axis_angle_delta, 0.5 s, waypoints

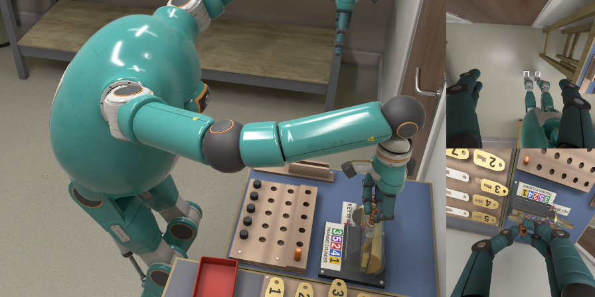R 610 -369 164, -1 3 -100, -32 95 3, 1, tips 0 -10 145, 12 11 147, -12 7 146. L 495 223 203, 0 0 -100, 0 -100 0, 126, tips 0 75 145, 12 -74 147, -12 -74 147. Base. Camera 492 -1180 974, -17 74 -65, 97 22 0

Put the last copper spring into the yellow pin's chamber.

right position: 0.0 0.0 -0.4; rotation: -0.53 -0.85 -0.07 0.3; gripper: 0.0; thumb: 0.0 0.6 -0.3; index: 0.0 -0.6 -0.2; middle: 0.0 -0.4 -0.2
left position: 0.0 0.0 0.0
base: 0.0 0.0 0.0
